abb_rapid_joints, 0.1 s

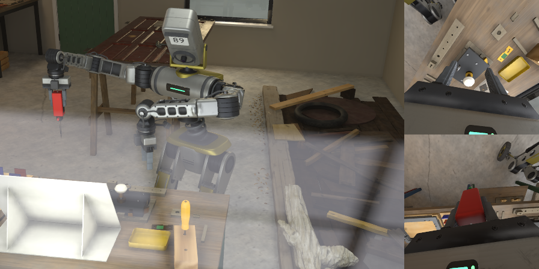R joints 93 92 -73 104 -85 109 159, 329 -480 270, 0 0 -100, -56 83 0, 42. L joints 104 29 -104 102 102 -82 34, 423 86 190, -1 0 -100, 60 80 0, 66. Torso joints 402. Base. Camera 1733 1149 1027, -78 -49 -39, -55 84 3
T_ROB_R: MoveAbsJ [93.0,91.7,-73.3,103.7,-85.4,109.2,158.6], vmax, fine, tool0;
T_ROB_R: g_MoveTo 41.9;
T_ROB_L: MoveAbsJ [104.5,28.7,-103.5,101.9,101.6,-81.7,33.7], vmax, fine, tool0;
T_ROB_L: g_MoveTo 66.2;
Set_torso [402.3];
Set_base [0.0,0.0,0.0];

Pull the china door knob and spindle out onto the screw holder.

T_ROB_R: MoveAbsJ [93.2,91.6,-73.1,103.7,-85.3,109.4,158.6], vmax, fine, tool0;
T_ROB_R: g_MoveTo 31.6;
T_ROB_L: MoveAbsJ [98.7,20.2,-103.0,86.6,99.0,-80.5,12.1], vmax, fine, tool0;
